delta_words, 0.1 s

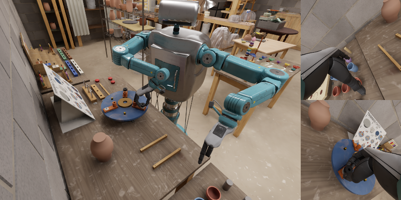R -27 583 713, 0 100 0, -100 0 2, 23, tips 16 26 124, 25 65 125, 7 65 125. L 246 532 359, 0 100 0, 65 0 76, 72, tips 15 12 123, 16 -106 124, 6 -44 74. Base. Camera 706, 2 61 79, 100 -3 0

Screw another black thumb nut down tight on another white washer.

R left 1 up 5 near 2 ccw 12 open 2t500500500i500501500m500501500 L right 0 close 1t500499501i500501500m500500501
